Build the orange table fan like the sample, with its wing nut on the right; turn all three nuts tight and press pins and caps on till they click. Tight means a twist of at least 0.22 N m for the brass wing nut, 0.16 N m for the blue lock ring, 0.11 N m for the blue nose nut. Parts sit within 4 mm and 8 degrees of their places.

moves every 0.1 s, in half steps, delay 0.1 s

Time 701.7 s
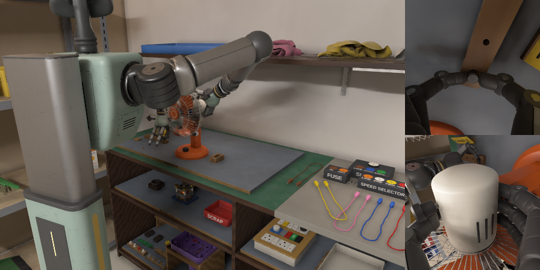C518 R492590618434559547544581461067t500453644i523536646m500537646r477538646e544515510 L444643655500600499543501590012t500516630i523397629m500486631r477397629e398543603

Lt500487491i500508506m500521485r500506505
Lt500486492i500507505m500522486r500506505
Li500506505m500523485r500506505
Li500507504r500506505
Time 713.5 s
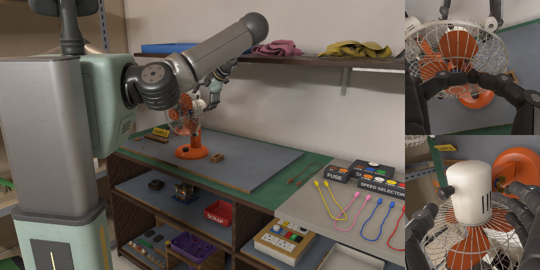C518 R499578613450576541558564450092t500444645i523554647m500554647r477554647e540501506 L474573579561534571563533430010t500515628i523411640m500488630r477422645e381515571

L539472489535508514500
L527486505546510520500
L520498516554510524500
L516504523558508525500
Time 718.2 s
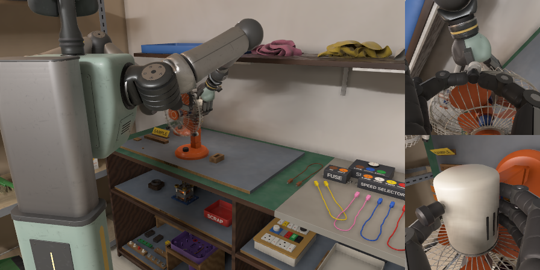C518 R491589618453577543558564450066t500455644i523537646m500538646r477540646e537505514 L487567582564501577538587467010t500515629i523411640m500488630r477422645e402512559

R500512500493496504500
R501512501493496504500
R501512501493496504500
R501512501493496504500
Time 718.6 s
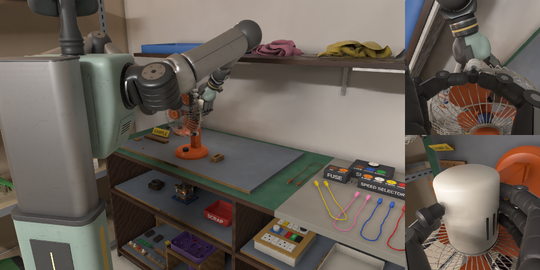C518 R491589618449577539558564449066t500455644i523537646m500538646r477540646e536506515 L487567582564502577538587467010t500515629i523411640m500488630r477422645e402512559

R501512501493496504500
R501512501494500503500
R500512500497504500500
R500512500
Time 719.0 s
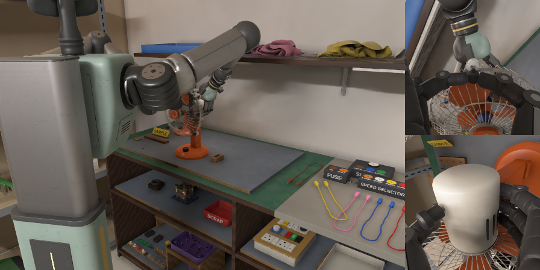C518 R491589618447577537557564448066t500455644i523537646m500538646r477540647e536507517 L487567582564501577538587467010t500515629i523411640m500488630r477422645e402511559

R500512500497502500500
hold
hold
L500502503501504499500
L501502510501508499500e501436469
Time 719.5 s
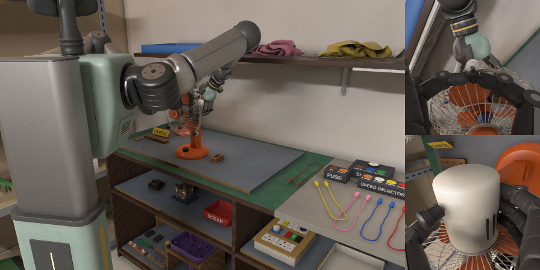C518 R491589618448577537557564448066t500455644i523537646m500538646r477540646e536507517 L487567582564501577538586467010t500515629i523411640m500488630r477422645e402511559

L501498510e500444473
L501498507500504500500e499470484
L501500504500502500500e499490496
L501500504e497496500
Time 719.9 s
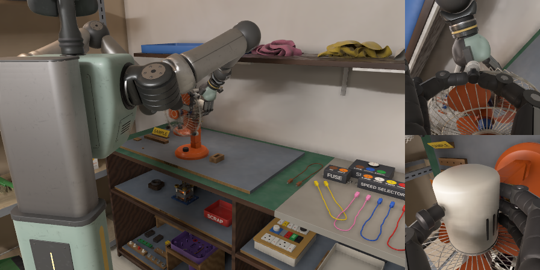C518 R491589618448577537557564448066t500455644i523537646m500538646r477540647e536507517 L488567584567500574537587466010t500515629i523411640m500488630r477422645e402503555

hold
hold
hold
hold
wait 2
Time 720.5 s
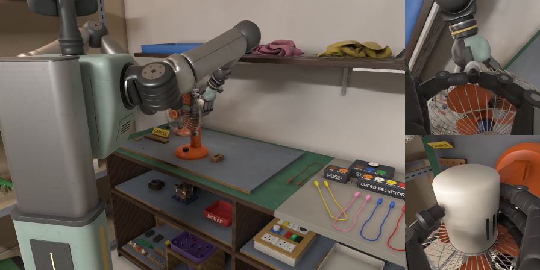C518 R491589618448577537557564448066t500455644i523537646m500538646r477540647e536507517 L489568585567500574537587466010t500515629i523411640m500488630r477422645e401502555

L499500501
hold
L497498500
hold
hold
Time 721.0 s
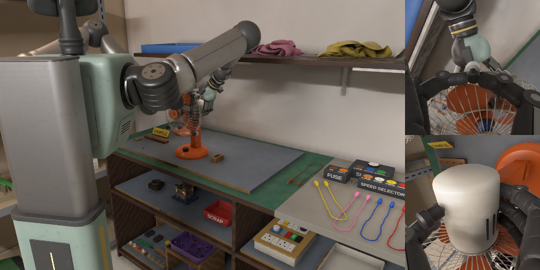C518 R491589618448577537557564448066t500455644i523537646m500538646r477540647e536507517 L489568585567500574537587466010t500515629i523411640m500488630r477422645e402502555

L496500498
Le492506510
hold
Le494502505
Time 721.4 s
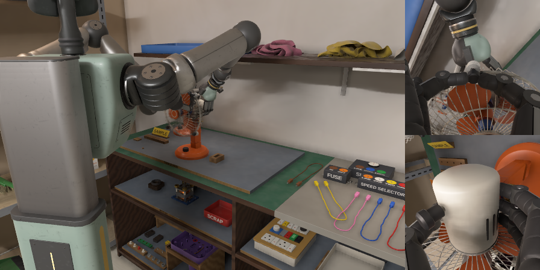C518 R491589618448577537557564448066t500455644i523537646m500538646r477540647e536507517 L488568585567500574537587466010t500515629i523411640m500488630r477422645e400503556

L500498500
Le494500503
hold
hold
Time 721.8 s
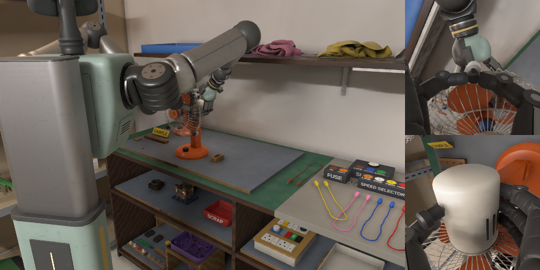C518 R491589618448577537557564448066t500455644i523537646m500538646r477540647e536507517 L488568585567500574537587466010t500515629i523411640m500488630r477422645e399503557

hold
hold
L496500498
L494500497
hold
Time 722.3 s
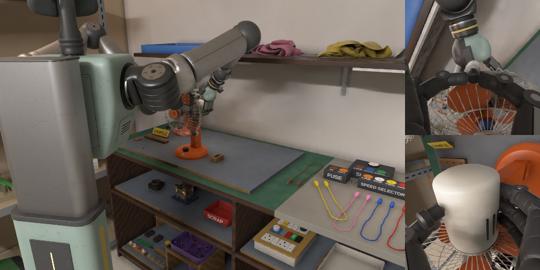C518 R491589618448577537557564448066t500455644i523537646m500538646r477540647e536507517 L488568585567500574537587466010t500515629i523411640m500488630r477422645e398504558

L497500500
L500500503
hold
hold
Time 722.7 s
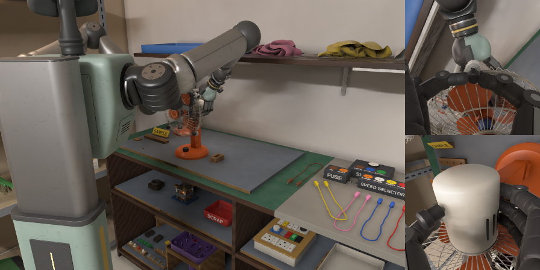C518 R491589618448577537557564448066t500455644i523537646m500538646r477540647e536507517 L488568585567500574537587466010t500515629i523411640m500488630r477422645e399503557

L500500500
hold
hold
L497498500
hold
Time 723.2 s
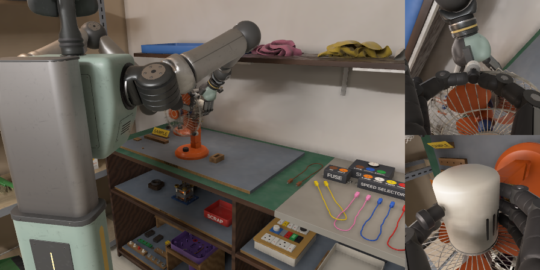C518 R491589618448577537557564448066t500455644i523537646m500538646r477540647e536507517 L488568585567500574537587466010t500515629i523411640m500488630r477422645e399503557

hold
L499500501
hold
L500498500501502499500
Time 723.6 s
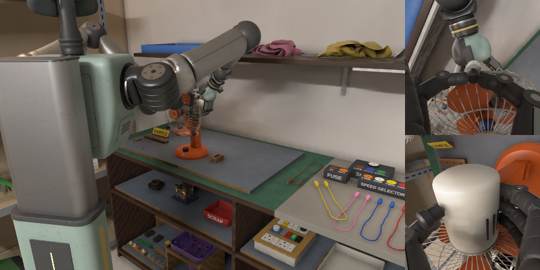C518 R491589618448577537557564448066t500455644i523537646m500538646r477540647e536507517 L488568585567500574537587466010t500515629i523411640m500488630r477422645e399503557

hold
hold
hold
L497500500497500497500
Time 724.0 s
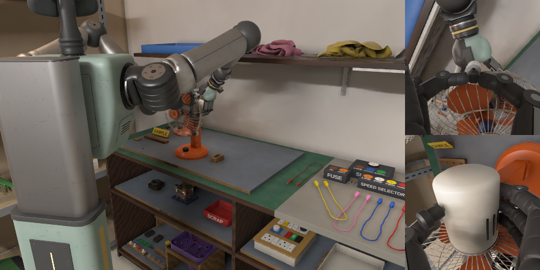C518 R491589619448577537557564448066t500455644i523537646m500538646r477540646e536507517 L488567585568499573537587466010t500516630i523411640m500488630r477422645e400502556

L499500499495500494500t500486491m500523482
L499500499492502491500
L497500500488502487500
L499500499487500485500
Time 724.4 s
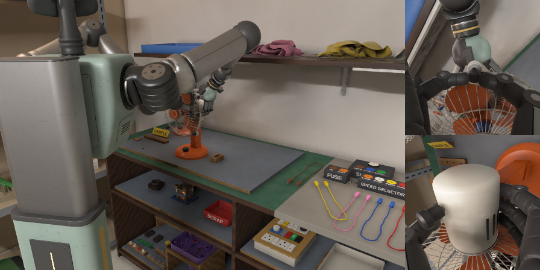C518 R491589618447577537557564448066t500455644i523537646m500538646r477540647e536507517 L488567585568499573541583462010t500516630i523411640m500489629r477422645e399502556

L500500500487500485500
L499500501492500488500
L499500501495500491500
L500500500m500522483
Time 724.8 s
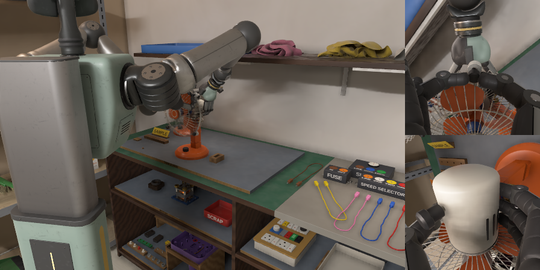C518 R491589618447577537557564448066t500455644i523537646m500538646r477540646e536507517 L488568585568498573550575456010t500516630i523411640m500489629r477422645e397503558

hold
hold
Rt500547485i500477496m500476495r500474495 L499498499501496499500
L501498499503494497500
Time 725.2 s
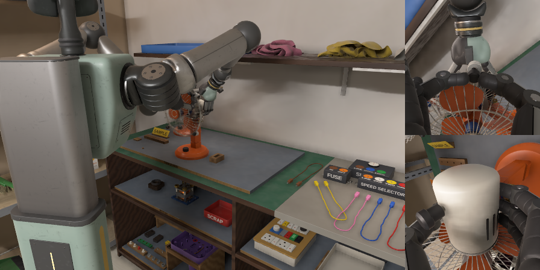C518 R491589618447577537557564448066t500455644i523537646m500538646r477540646e536507517 L488567585568498573550574456010t500516630i523411640m500489629r477422645e397503558

L503498503
L504498504501498499500
R499512499497504500500 L504500504
R499512499499504499500 L504500507
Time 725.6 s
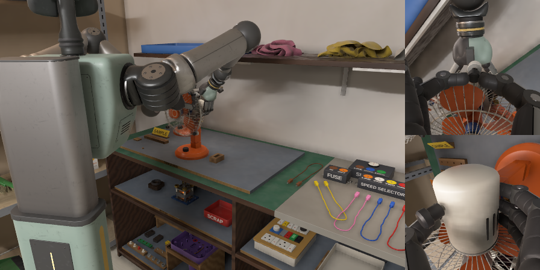C518 R492589619448577538556564448066t500455644i523537646m500538646r477540646e536507516 L489567586566496575552574458010t500516630i523411640m500488629r477422645e397509561

R499512499499504499500 L505500509
R497512497497506500500 L505500509t500485490m500522484
L502500509
R497512497496504501500 L501500507
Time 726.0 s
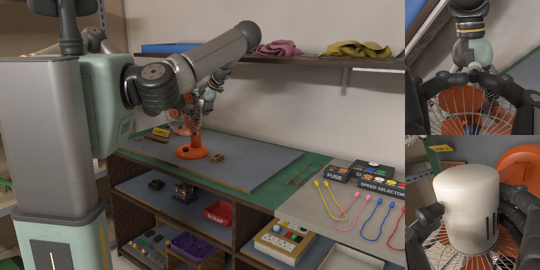C518 R492589619449577539556564447066t500455644i523537646m500538646r477540646e536507516 L490567587566496575552574458010t500516630i523411640m500488629r477422645e398507560

L503500506
R497512497497504500500
hold
hold
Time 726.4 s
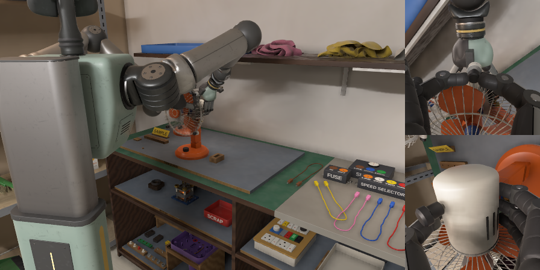C518 R492589619449577540555564447066t500455644i523537647m500538646r477540646e536507516 L490567587566496575552574458010t500516630i523411640m500488629r477422645e398507559

L500500503
L499498501
L499498501
Lm500522485
hold
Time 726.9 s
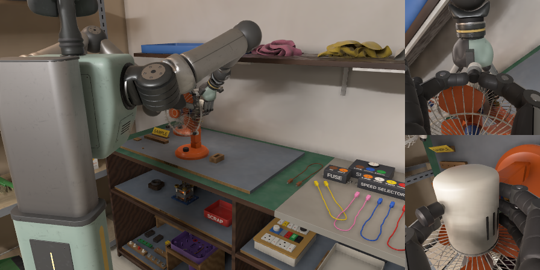C518 R492589619449577539555564447066t500455644i523537647m500538646r477540646e536507516 L490567587566496575552574458010t500516630i523411640m500488629r477422645e398507560

hold
Lt500492495m500512493
Lt500501500m500501500
Lm500500501
Lt500501500m500499500
Lt500501500
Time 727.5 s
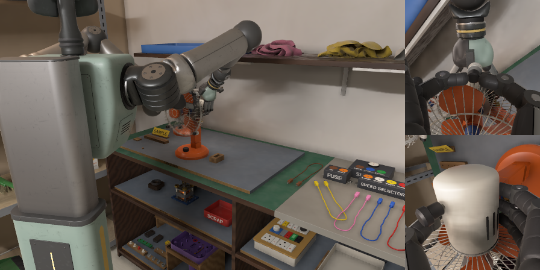C518 R492589619449577539555564447066t500455644i523537647m500538646r477540646e536507516 L490567587566496575552574458011t500517629i523411640m500488629r477422645e398507560

Lt500502500m500498500
Lt500506500i500499499m500494501r500498499
Lt500508500i500493495m500491501r500488494
Lt500506499i500494496m500491501r500486492
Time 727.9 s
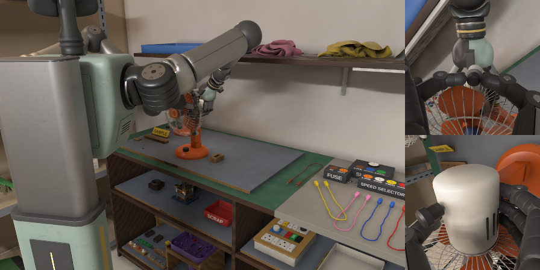C518 R492589618449577539555564447066t500455644i523537646m500538646r477540646e536507515 L490567587566496575552574458021t500521629i523411640m500483630r477420644e398507560

Lt500502500i500488491m500496501r500486492
Li500492494r500487491
Lt500499500i500492494r500489492
Lr500491493
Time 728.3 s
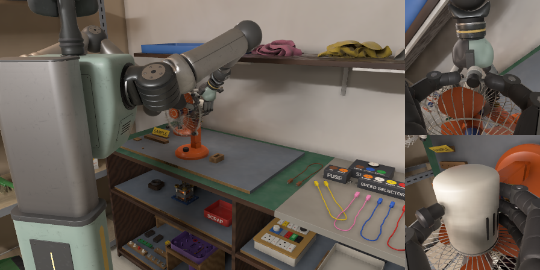C518 R492589618449577540555564447066t500455644i523537646m500538646r477540646e536507515 L490567587566496575552574458027t500523629i523401632m500479631r477403634e398507560

Li500497497
hold
hold
R499504499497502500500
R499498499500500500500
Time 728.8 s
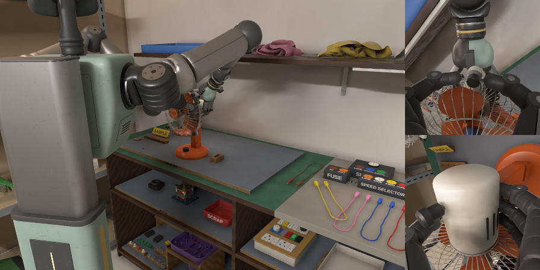C518 R492589618450577540555564447066t500455644i523537646m500538646r477540647e536506515 L490567587566496575552574458027t500523629i523398629m500479631r477398629e398507560

hold
R499498499500502500500
hold
hold
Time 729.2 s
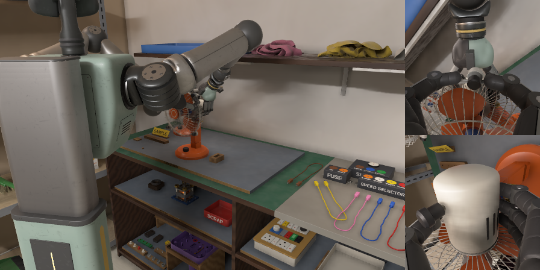C518 R492589618450577540556564447066t500455644i523537647m500539646r477540647e537506515 L490567587566496575552574458027t500523629i523398629m500479631r477398629e398507560

Rt500536492i500482497m500481497r500480497
Rt500513499i500494499m500494499r500493499
Rt500499500i500501500m500501500r500501500
hold
Rt500499500
Ri500501500m500501500r500501500
Rt500498500i500503500m500503500r500503500
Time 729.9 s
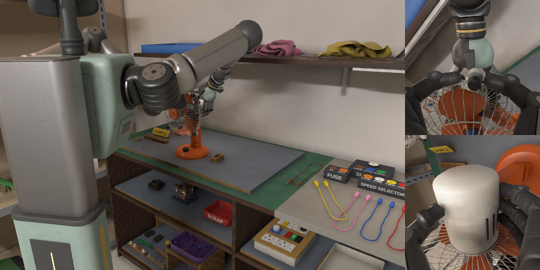C518 R492589618450577540555564447071t500452644i523539647m500540646r477542647e537506515 L490567587566496575552574458027t500523629i523398629m500479631r477398629e398507560

Rt500495500i500509500m500509500r500508500
Rt500490500i500513500m500511500r500510500
Rt500489500i500514500m500513500r500511500
Rt500492500i500510500r500508500
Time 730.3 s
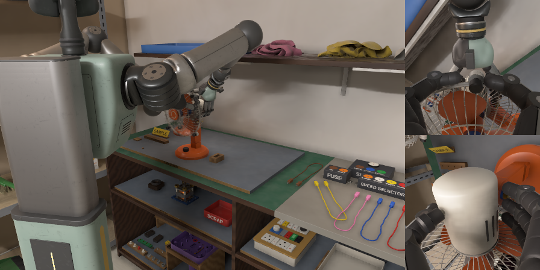C518 R492589618450577540555564446088t500445645i523550647m500551647r477551647e537506515 L491567587566496575552574458027t500523629i523398629m500479631r477398629e398507560

Rt500497500
hold
Rt500501500
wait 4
R502492496
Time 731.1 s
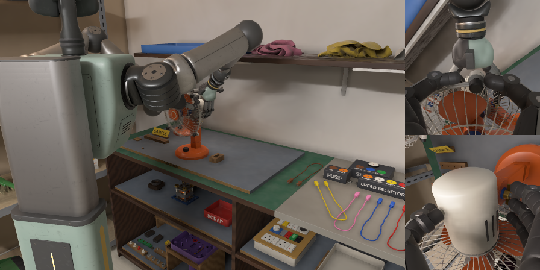C518 R492589618450577540555564446095t500443645i523555647m500556647r477556647e537506515 L491567587566496575552574458027t500523629i523398629m500479631r477398629e398507560

R505486493
R510476488
R516468482
R522462480
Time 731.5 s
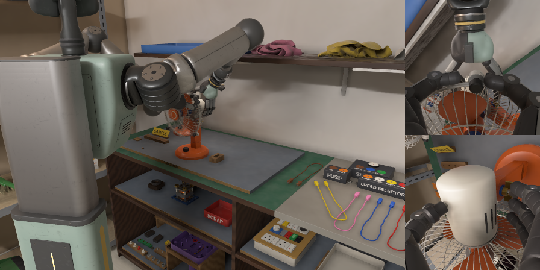C518 R494585616450577540555564447095t500443645i523555647m500556647r477556647e538504511 L491567587566496575552574458027t500523629i523398629m500479631r477398629e398507560

R524460478
R518466481
R510478488
R503490494
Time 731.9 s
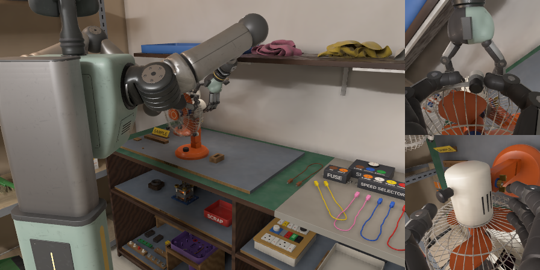C518 R499578613450577540555564447095t500443645i523555647m500556647r477556647e539502507 L491567587566496575552574458027t500523629i523398629m500479631r477398629e398507560

hold
hold
hold
R497496497i500501500
Rt500497501i500508499m500503501r500508499
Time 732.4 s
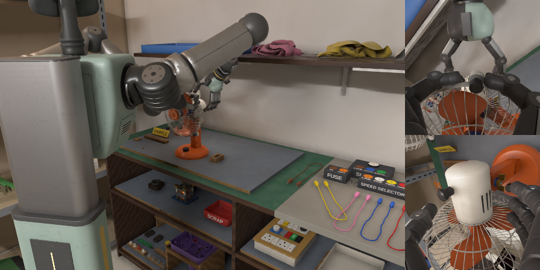C518 R499578613450577540555564446095t500443645i523555647m500556647r477556647e539501506 L491567587566496575552574458027t500523629i523398629m500479631r477398629e398507560

Rt500491502i500521497m500509501r500518497
Rt500486501i500534491m500514500r500532492
Rt500487500i500535487m500515499r500538485
Rt500489499i500524488m500510499r500530485
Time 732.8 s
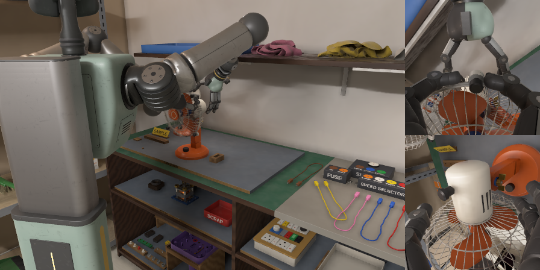C518 R499578613450577540555564446116t500433646i523580643m500566647r477578643e539501506 L491567587566496575552574458027t500523629i523398629m500479631r477398629e398507560

Ri500512492
Ri500509493r500507494
hold
L496498496
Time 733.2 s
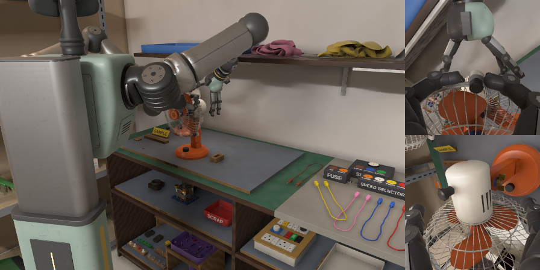C518 R499578613450577540555564446126t500424645i523602630m500574646r477602630e539501506 L491567587566496575552574458027t500523629i523398629m500479631r477398629e398507560

L491500490
R499498496500502500500t500502500m500498500 L484500482
R509490483494514505500t500505500m500494500 L473498473497502497500
R523480468487530512500t500509500m500491500 L463494471492504494500t500502500m500498500
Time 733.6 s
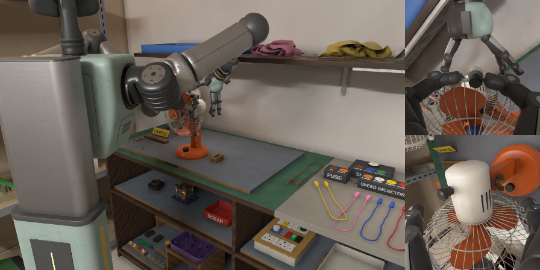C518 R500577612450577541552564443126t500426645i523603629m500572647r477602629e540501504 L488568584566497575552574457027t500523629i523398629m500479631r477398629e394511563

R535472449479546522500t500510500m500489500 L462484486475508485500t500505500m500495500e462446497
R541466438475558529500t500511500m500489500 L464474503459514475500t500507500m500493500e464368454
R533464435472564531500t500509500m500489500 L466466510449516474500e464340425
R514466436472564534500t500507500m500489500 L464466514443516473500m500497500e461358413
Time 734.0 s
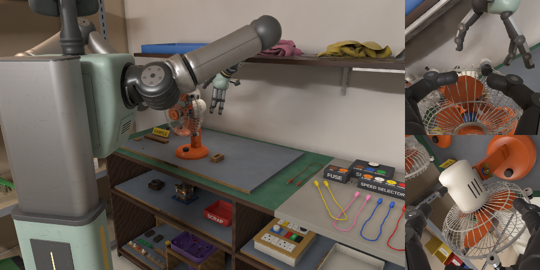C518 R508572602453575547517560422106t500437645i523603629m500560647r477602629e546504492 L481564584571504570557555439036t500527629i523398629m500474631r477398629e387499562

R487468441473566536500t500506499m500489500 L461464519440514473500
R464470446473568538500t500506499m500488499 L462462521436512474500e403450489
R447472448471566540500t500507500m500488495 L465462518435510476500e352508549
R439474451471566543500t500508500m500488490 L462462521433508477500e331548567
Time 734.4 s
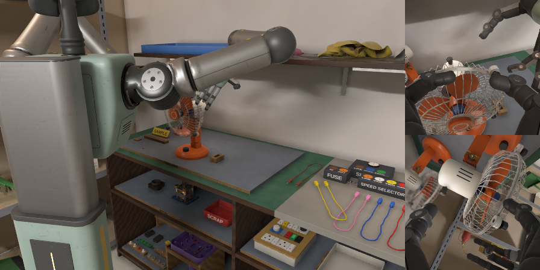C518 R503564588458572555455536419082t500444645i523603629m500544645r477602629e553514474 L473556588580520556557504418040t500530629i523398629m500472631r477398629e364478554

R445478458477556537500t500509500m500489487 L464464520434506479500e345566555
R460482466484544530500t500509498m500490488 L464466520434504481500e376556530
R478488476492524518500t500509495m500496493 L469474520433502486500
R492494488497508508500t500509492m500496497 L475480520433500488500
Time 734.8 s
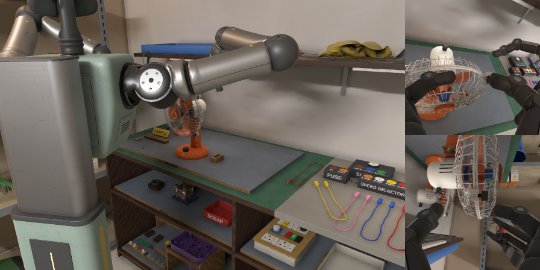C518 R494561582462570560426515435062t500453645i523603629m500532632r477602629e554518470 L466550592585531543552462424040t500530629i523398629m500472631r477398629e341488561

R497498497499502501500t500509489m500497499 L476492524431496493500
Rt500510487 L477502529431494495500
Rt500510491 L479508530431492495500
Rt500507499i500499501m500492498r500499501 L482512530431492498500e495524513
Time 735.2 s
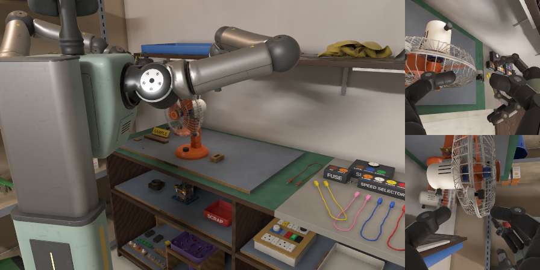C518 R494561581462570560424513436046t500465632i523603629m500529631r477602629e554518470 L462550597586545526551427455040t500530629i523398629m500472631r477398629e330492562

Rt500495505i500499500m500499500r500501500 L484512530432490503500
Rt500497500 L486514529435488506500
R500498497t500501497 L484514530435486508500
Rt500504496 L484516530433484510500
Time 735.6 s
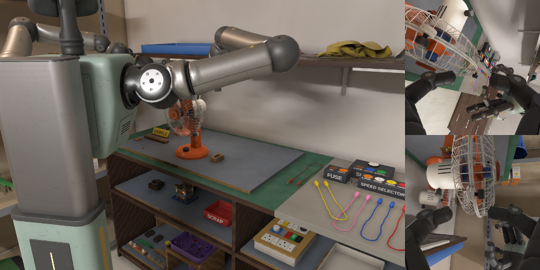C518 R494561581462570560424513436043t500466632i523599632m500527630r477603628e554518470 L459553604583555507555417500040t500530629i523398629m500472631r477398629e330498565

Rm500494498r500499501 L483514529436482513500
Rt500511496i500502499m500481491r500496504 L483516529437482517500
Rt500502499i500502498m500501500r500499500 L484514530438480518500
Ri500504496 L486514529438478521500
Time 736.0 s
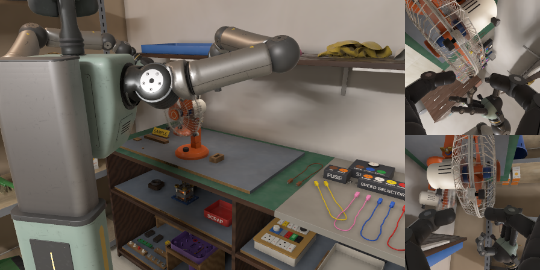C518 R494561581462570560424513436025t500473628i523599633m500516626r477601631e554518469 L455558612576564487561439551040t500530629i523398629m500472631r477398629e339504570

Rt500497501i500504496r500502498 L486514529439478526500
Rm500506502 L486514529444478527500
L488512525452482525500
L489510518465486518500
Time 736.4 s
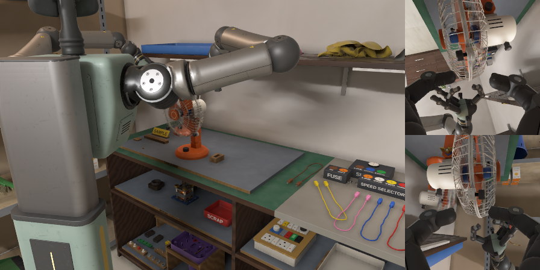C518 R494561581462570560424513436039t500471629i523602629m500527630r477603629e554518469 L453561618566568470558478578040t500530629i523398629m500472631r477398629e354507573

L493504507481492512500
L494500500494496505500
L496496498
hold
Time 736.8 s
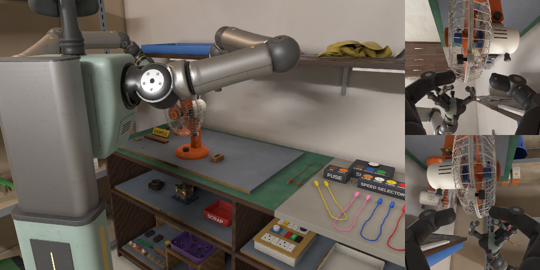C518 R494561581462570560424513436040t500470629i523603629m500528631r477603629e554518469 L452562619564569466556489582040t500530629i523398629m500472631r477398629e359507573

hold
hold
hold
hold
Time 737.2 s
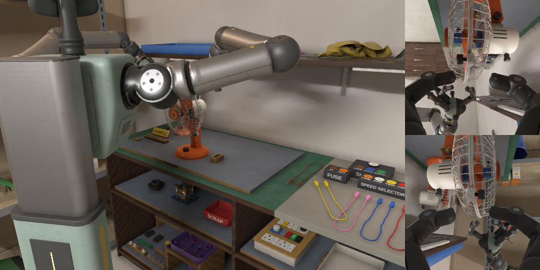C518 R494561581462570560424513436040t500470629i523603629m500528631r477603629e554518469 L452562619564569466556488582040t500530629i523398629m500472631r477398629e359507573

hold
hold
hold
L496498496
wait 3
R493504501 L500506492501500499500
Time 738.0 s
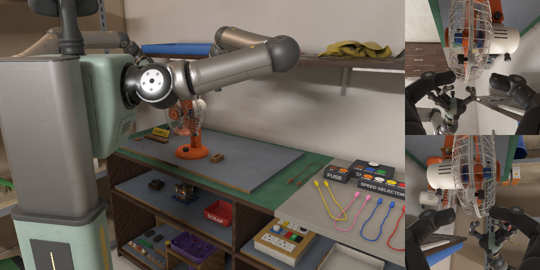C518 R494561581462570560424513436040t500470629i523603629m500528631r477603629e554518469 L452562619564569466556488582040t500530629i523398629m500472631r477398629e358507573

R487514506501498499500 L505514487
R481524512504498496500 L509524481503498497500
R478528515504498496500 L512528478504498496500
R480526513503498497500 L514526479503498494500
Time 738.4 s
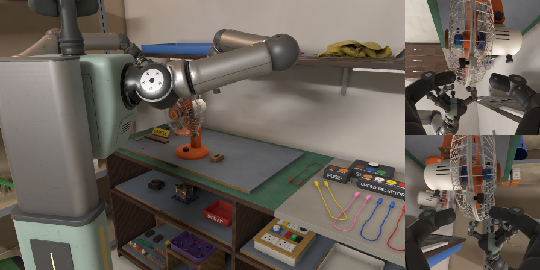C518 R492565583462570561425516436040t500470629i523603629m500528631r477603629e554516473 L454566616565569468555486582040t500530629i523398629m500472631r477398629e355510574

R484518509 L511518485
R491510505 L508510490
R494504503 L505506493
R496500501
